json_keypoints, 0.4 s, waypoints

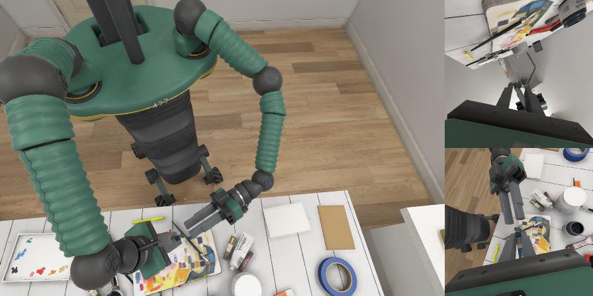R 599 -141 919, -3 39 -92, 100 7 0, 15. L 594 -86 908, 7 -100 1, 80 6 59, 29. Base. Camera 697 -71 1590, -37 25 -89, 50 87 3
{"right": {"points": [602.4, -188.0, 1029.6, 581.8, -142.4, 919.2, 616.9, -139.9, 919.3]}, "left": {"points": [584.6, 33.7, 906.8, 613.3, -84.4, 922.6, 573.7, -87.6, 893.2]}, "base": [0.0, 0.0, 0.000]}

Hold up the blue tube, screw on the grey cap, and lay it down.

{"right": {"points": [591.3, -175.0, 1018.5, 587.8, -118.7, 911.3, 620.2, -124.5, 912.3]}, "left": {"points": [567.2, 119.3, 917.3, 601.4, 1.6, 932.6, 550.1, -2.4, 904.8]}, "base": [0.5, 0.0, 0.000]}
